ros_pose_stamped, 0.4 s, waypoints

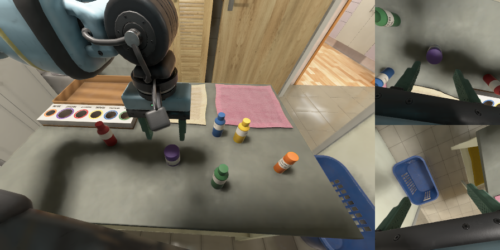R 420 -515 215, 0 0 -100, 0 100 0, 110. L 409 104 117, -1 0 -100, -15 99 0, 65. Base. Head 11 49. Camera 224 15 375, 65 13 -75, 20 -98 0
right_pose: {position: {x: 0.4198, y: -0.5146, z: 0.2154}, orientation: {x: 0.000, y: 1.000, z: 0.000, w: 0.000}}
right_gripper: {position: 0.1100}
left_pose: {position: {x: 0.4091, y: 0.1037, z: 0.1167}, orientation: {x: 0.074, y: -0.997, z: -0.001, w: 0.005}}
left_gripper: {position: 0.0646}
base: {forward: 0.0000, left: 0.0000, turn_left: 0.000}
head: {pan: 0.199, tilt: 0.852}

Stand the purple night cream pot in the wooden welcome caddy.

right_pose: {position: {x: 0.4197, y: -0.5143, z: 0.2156}, orientation: {x: 0.000, y: 1.000, z: 0.000, w: 0.000}}
left_pose: {position: {x: 0.4066, y: 0.0971, z: 0.0768}, orientation: {x: 0.074, y: -0.997, z: 0.001, w: 0.005}}
head: {pan: 0.197, tilt: 0.852}
